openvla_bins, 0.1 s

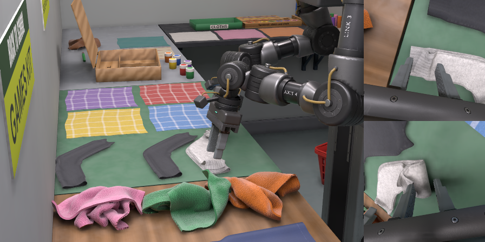R 115 25 1697, -24 97 -7, 48 18 86, 34. L 87 79 1481, -22 94 27, -30 -33 89, 40. Base. Camera 1437, -1 -94 -34

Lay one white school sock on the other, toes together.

128 130 128 128 128 128 73 128 128 128 128 128 128 94 128 128 128
